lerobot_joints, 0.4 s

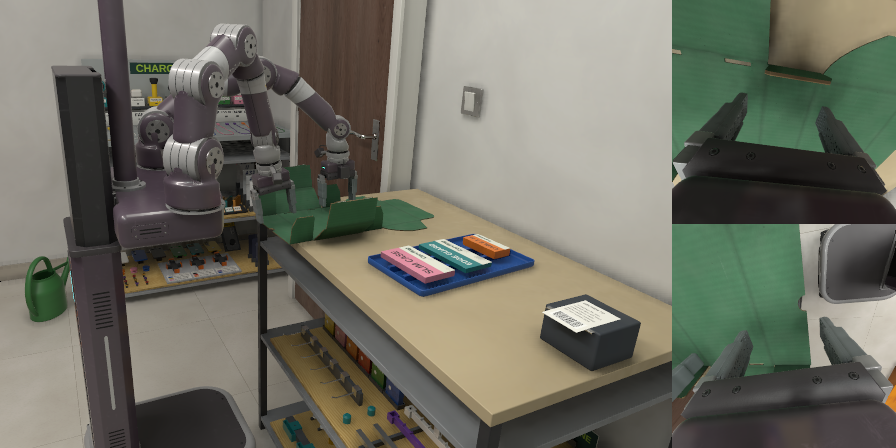R joints -39 8 42 106 -19 17 -35, 335 9 39, 16 1 -99, -99 -5 -16, 92. L joints -15 49 13 69 -1 47 -73, 558 60 41, 4 0 -100, 100 3 4, 94. Torso joints 689. Base. Camera -222 -1365 544, 45 83 -34, 88 -47 4
{"right_j1.pos": -39.4, "right_j2.pos": 8.1, "right_j3.pos": 42.3, "right_j4.pos": 106.0, "right_j5.pos": -19.2, "right_j6.pos": 16.7, "right_j7.pos": -35.3, "right_grip.pos": 98, "left_j1.pos": -14.8, "left_j2.pos": 48.6, "left_j3.pos": 12.7, "left_j4.pos": 68.8, "left_j5.pos": -0.8, "left_j6.pos": 47.5, "left_j7.pos": -72.7, "left_grip.pos": 100, "t1.pos": 689.1, "forward.pos": 0.0, "left.pos": 0.0, "turn_left.pos": 0.0}

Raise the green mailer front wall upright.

{"right_j1.pos": -38.6, "right_j2.pos": 9.9, "right_j3.pos": 47.5, "right_j4.pos": 101.7, "right_j5.pos": -26.4, "right_j6.pos": 13.2, "right_j7.pos": -28.8, "right_grip.pos": 98, "left_j1.pos": -14.9, "left_j2.pos": 51.6, "left_j3.pos": 13.6, "left_j4.pos": 67.6, "left_j5.pos": -0.9, "left_j6.pos": 44.8, "left_j7.pos": -72.4, "left_grip.pos": 100, "t1.pos": 689.1, "forward.pos": 0.0, "left.pos": 0.0, "turn_left.pos": 0.0}
